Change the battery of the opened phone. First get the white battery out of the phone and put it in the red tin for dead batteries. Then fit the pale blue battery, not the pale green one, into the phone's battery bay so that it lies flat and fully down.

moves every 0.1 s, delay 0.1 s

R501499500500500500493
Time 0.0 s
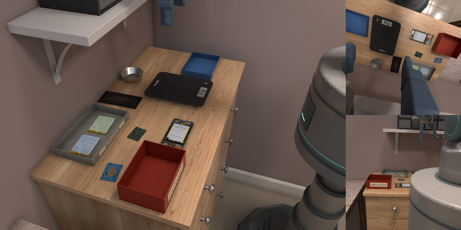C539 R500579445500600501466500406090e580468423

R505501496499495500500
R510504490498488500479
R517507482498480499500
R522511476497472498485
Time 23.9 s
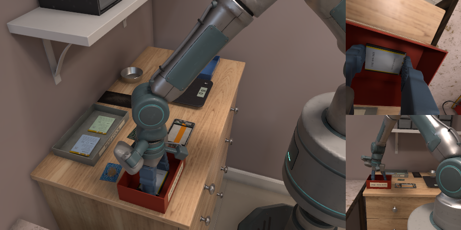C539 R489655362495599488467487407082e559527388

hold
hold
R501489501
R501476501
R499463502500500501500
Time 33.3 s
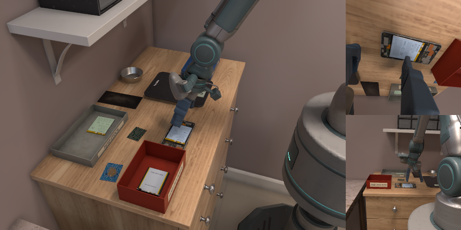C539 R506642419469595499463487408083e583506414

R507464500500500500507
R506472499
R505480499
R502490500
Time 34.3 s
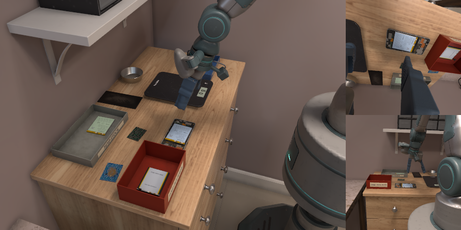C539 R508630419469595499463487408090e594500413

hold
hold
hold
hold
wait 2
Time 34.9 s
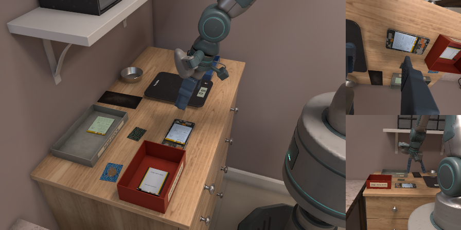C539 R508630419469595499463487408090e594500413

hold
hold
hold
hold
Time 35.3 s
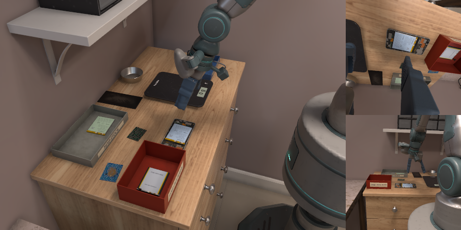C539 R508630419469595499463487408090e594500413

hold
hold
hold
hold
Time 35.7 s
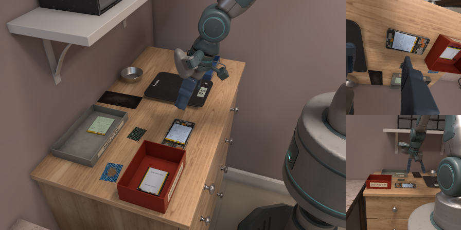C539 R508630419469595499463487408090e594500413

done
